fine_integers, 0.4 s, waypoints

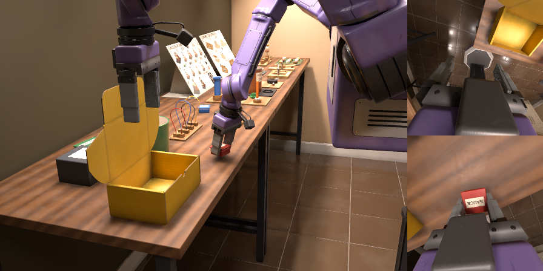R 434 -359 38, 24 -11 -96, -42 -91 0, 51. L 479 138 304, 0 0 -100, 0 -100 0, 94. Base. Camera 174 839 508, 24 -91 -33, -97 -25 -3
43369,-35872,3751,29850,-6609,3982,5056,47940,13843,30390,-31413,4,20,9400,0,0,0

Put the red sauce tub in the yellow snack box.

46048,-30286,10457,30201,-5434,4043,4767,47881,13881,30426,-31419,10,10,9400,0,0,0
